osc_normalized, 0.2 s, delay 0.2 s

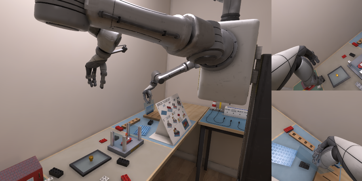R 624 -421 1000, -27 2 -96, 96 -1 -27, 0, tips 18 47 133, 26 61 135, 6 60 133, -11 40 64. L 543 240 1249, -1 0 -100, -100 10 1, 47, tips 13 -19 134, 26 -82 136, 7 -83 136, -11 -43 71. Base. Camera -21 777 1387, 54 -82 -21, -83 -55 2

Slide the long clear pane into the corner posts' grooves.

[-0.056, 0.288, 0.034, 0.005, 0.035, -0.004, 1.00, 0.000, 0.000, 0.000, 0.000, 0.000, 0.000, 0.000, 0.000, 0.000, 0.000, 0.000, 0.000, 0.001, 0.003, -0.001, 0.000, 0.000, 0.000, 0.09, 0.000, 0.000, 0.000, 0.000, 0.000, 0.000, 0.000, 0.000, 0.000, 0.000, 0.000, 0.000, 0.000, 0.000, 0.000]
